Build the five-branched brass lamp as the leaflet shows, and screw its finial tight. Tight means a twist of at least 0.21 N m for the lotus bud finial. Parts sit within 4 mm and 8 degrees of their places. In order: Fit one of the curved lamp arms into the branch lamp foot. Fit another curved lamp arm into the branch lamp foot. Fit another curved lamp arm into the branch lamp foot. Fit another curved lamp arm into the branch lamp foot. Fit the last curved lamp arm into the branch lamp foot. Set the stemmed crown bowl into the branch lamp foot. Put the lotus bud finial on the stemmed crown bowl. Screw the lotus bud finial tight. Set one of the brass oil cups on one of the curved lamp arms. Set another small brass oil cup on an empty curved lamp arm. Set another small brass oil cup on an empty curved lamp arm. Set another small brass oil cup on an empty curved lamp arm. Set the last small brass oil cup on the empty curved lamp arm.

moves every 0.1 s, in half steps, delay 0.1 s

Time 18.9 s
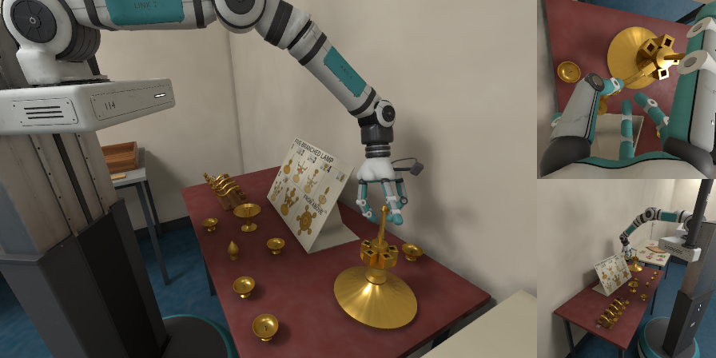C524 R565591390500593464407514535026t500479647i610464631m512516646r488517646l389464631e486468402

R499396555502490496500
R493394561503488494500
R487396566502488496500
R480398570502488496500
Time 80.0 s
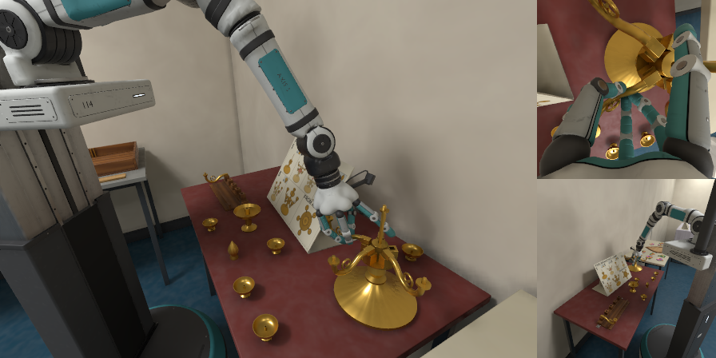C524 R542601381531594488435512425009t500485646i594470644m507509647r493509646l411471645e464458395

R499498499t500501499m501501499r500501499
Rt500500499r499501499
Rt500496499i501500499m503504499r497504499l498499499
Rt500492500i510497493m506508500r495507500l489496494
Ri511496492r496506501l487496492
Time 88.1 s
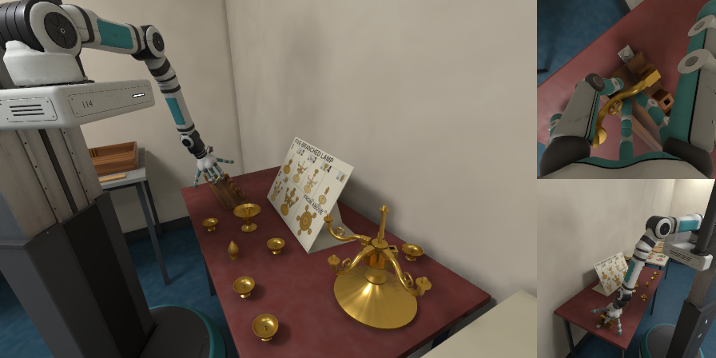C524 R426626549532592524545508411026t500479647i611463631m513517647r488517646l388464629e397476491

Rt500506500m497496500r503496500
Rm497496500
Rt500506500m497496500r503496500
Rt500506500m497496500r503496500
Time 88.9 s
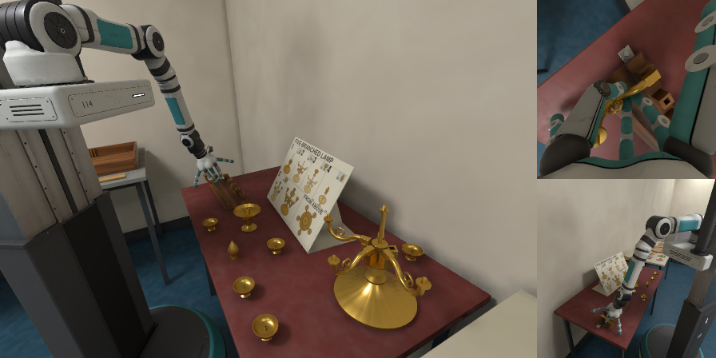C524 R426626549532592524545508411012t500486648i613464629m508511648r492512647l388464629e397475491

Rt500527481i494502505m487482484r513482485l506502505
Rt500527480i494502505m487480483r513480484l506502505
Ri494502505l506502505
Ri494502505l506502505
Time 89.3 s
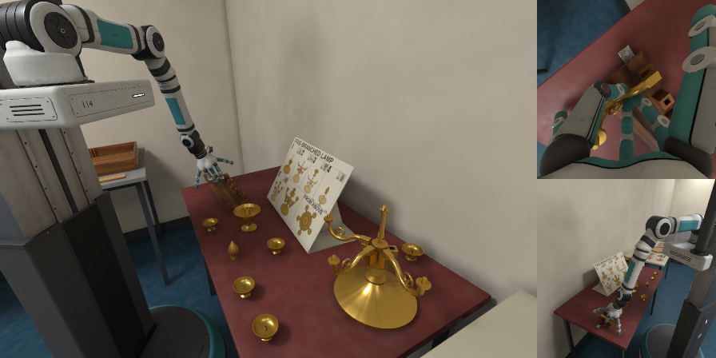C524 R426626549532592524545508411008t500489646i607465634m506510646r494511646l393465634e397476491

Ri494502504l506502504
Ri494502504l506502504
R502490496i494502504l507502504
R502476496i493502504l507502504
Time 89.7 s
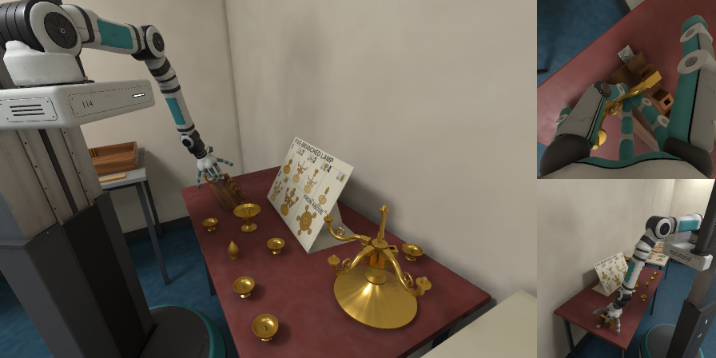C524 R426626549532592524545508411008t500489646i599468639m506510646r494511646l400468639e397476491

R502458493i493502504r511480485l507502504
R503440489i494502503l506502503
R514430471500506500500i495502503l506502503
R530430443499516501500
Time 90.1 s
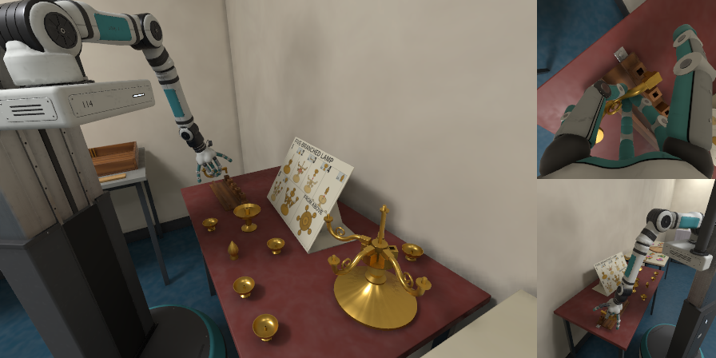C524 R427616547532592525545508411007t500489646i592470644m506510646r493510646l408470643e398467491

R542438421499530501500
R551444408499546501500
R554450402500560503500m489480485r511480485
R557454399501568501500
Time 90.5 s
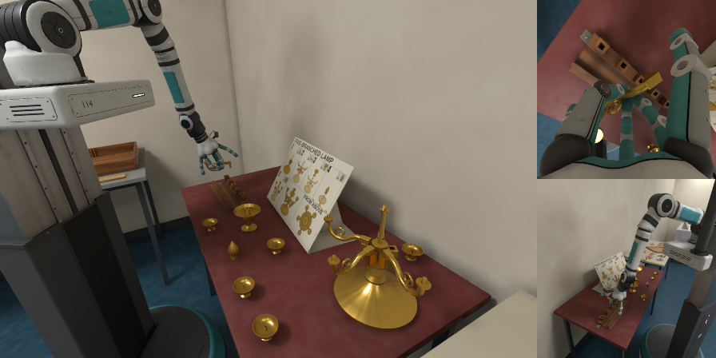C524 R437603530536592515519509402007t500489646i589471645m506510646r493510646l411471645e403451486

R559458398500570500500
R556460398499570501500
R556460398500572503500
R559462398500572503500
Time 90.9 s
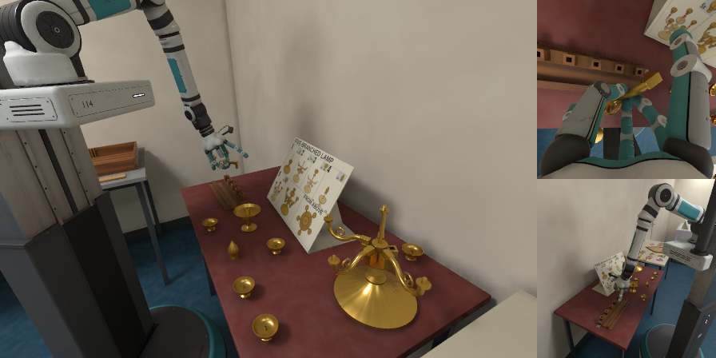C524 R449594508537593496467509406007t500489646i589471645m506510646r493510646l411471645e410441479

R560464397500572500500m490479485r511479485
R560464397500572500500
R559464398501570501500
R559464398501570501500
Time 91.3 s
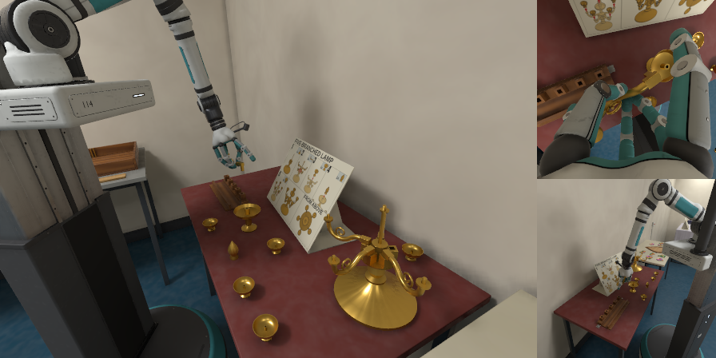C524 R462586485529593479424510436007t500489646i589471645m506510646r493510646l411471645e421433469

R560464400500570500500
R560464400500570500500
R560464397500570500500
R560464397501570499500
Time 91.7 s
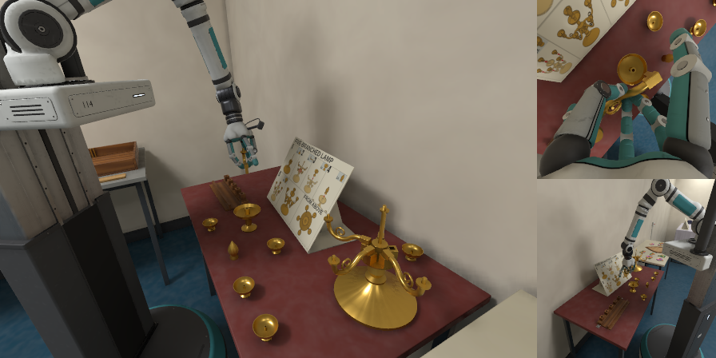C524 R475579463514594468402510484007t500489646i589471645m506510646r493510646l411471645e432428455

R559464398501570499500
R559464398501570499500
R560464397501570499500
R559464395499570499500
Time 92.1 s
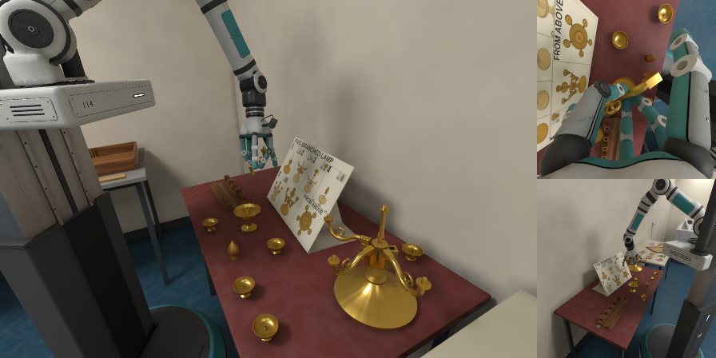C524 R488572440497594467408510537007t500489646i589471645m506510646r493510646l411471645e441425439

R557464397499568499500
R559464398500568497500m491479484r510479484
R559464395500570497500
R559464395500570497500
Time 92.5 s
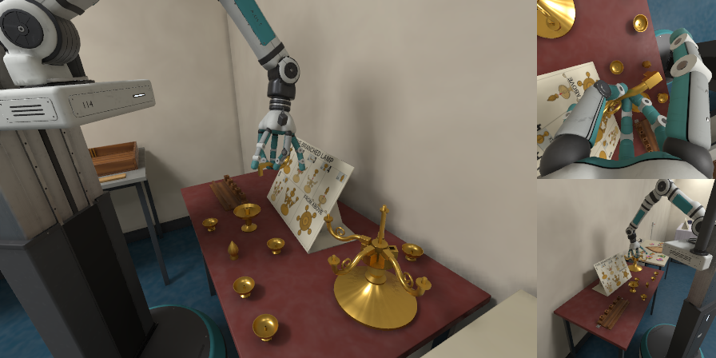C524 R501564417481595473440510579007t500489646i589471645m506510646r493510646l411471645e448425422

R557464397500568497500
R555466399499564499500
R551466405499556499500
R547468415500544497500t499526481r509479485
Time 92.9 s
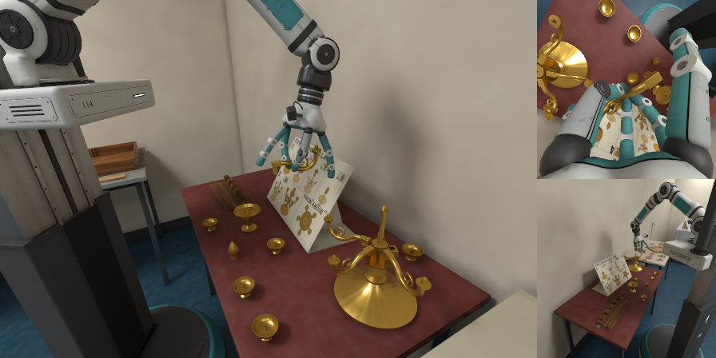C524 R513557395472595486486511598007t500489646i589471645m506510646r493510646l411471645e453430406

R539472427500530497500
R531476439499516499500
R525478450499508499500
R520482460500504500500
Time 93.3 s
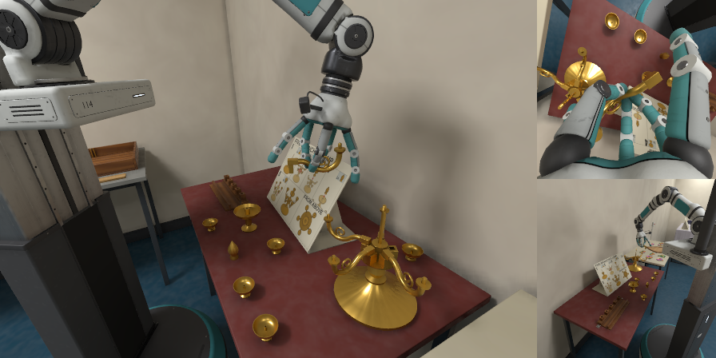C524 R521552380470595491507511599007t500489646i589471645m506509646r493510646l411471645e455434396

R514486471
R505492485
R499496496
R499498499499500499500
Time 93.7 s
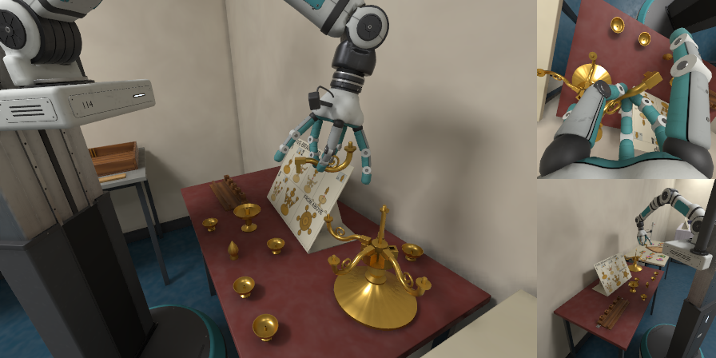C524 R524550375470595492508511599007t500489646i589471645m506509646r493510646l411471645e456437393

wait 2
R497496500
hold
Rt499527481m492479485r508478485
R496496501
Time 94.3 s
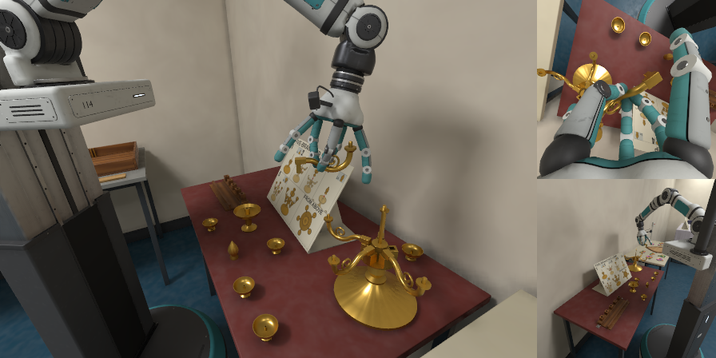C524 R524550375470595492508511599007t500489646i589471645m506509646r493510646l411471645e456437393

hold
hold
hold
B502500500
